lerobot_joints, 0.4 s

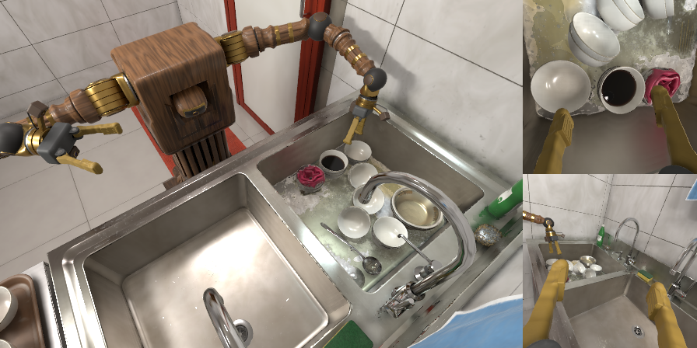R joints 127 99 85 126 -42 -38 152, 388 -299 502, 62 78 -7, 78 -63 -2, 100. L joints 115 65 54 78 -59 -68 -160, 513 437 193, 16 -30 -94, 27 -90 33, 100. Torso joints 201. Camera 922 -236 946, -50 31 -81, 57 82 -3
{"right_j1.pos": 127.0, "right_j2.pos": 98.7, "right_j3.pos": 85.2, "right_j4.pos": 126.5, "right_j5.pos": -41.5, "right_j6.pos": -37.5, "right_j7.pos": 151.5, "right_grip.pos": 100, "left_j1.pos": 114.8, "left_j2.pos": 65.4, "left_j3.pos": 53.9, "left_j4.pos": 77.6, "left_j5.pos": -59.1, "left_j6.pos": -67.6, "left_j7.pos": -160.4, "left_grip.pos": 100, "t1.pos": 200.6}

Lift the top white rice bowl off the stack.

{"right_j1.pos": 127.0, "right_j2.pos": 98.7, "right_j3.pos": 85.2, "right_j4.pos": 126.5, "right_j5.pos": -41.6, "right_j6.pos": -37.5, "right_j7.pos": 151.5, "right_grip.pos": 100, "left_j1.pos": 114.2, "left_j2.pos": 65.9, "left_j3.pos": 54.9, "left_j4.pos": 76.9, "left_j5.pos": -58.5, "left_j6.pos": -69.7, "left_j7.pos": -160.8, "left_grip.pos": 100, "t1.pos": 201.0}
